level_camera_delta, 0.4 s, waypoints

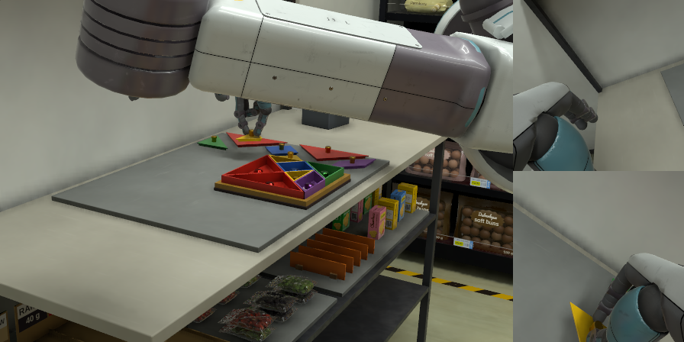R -3 454 1844, -2 100 1, -88 -2 48, 1, tips 21 44 153, 24 75 154, 9 54 82. L -124 223 1170, 1 100 0, 99 -1 -17, 119, tips 22 14 152, 30 -130 154, 6 -130 154. Camera 549, 1 30 96, 100 -2 0

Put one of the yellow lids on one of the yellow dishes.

R516491474502537502499t501507498i501494498m500501498 L500500500500500501500
